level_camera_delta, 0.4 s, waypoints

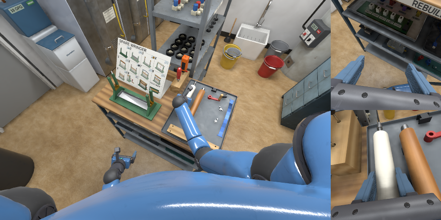R 148 779 556, 33 70 63, 89 0 -47, 44. L -239 860 202, 2 74 67, 99 8 -11, 94. Base. Camera 1682, 0 86 51, 100 0 0

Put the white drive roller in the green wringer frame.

R507417493508522510490 L500500499 B500500500
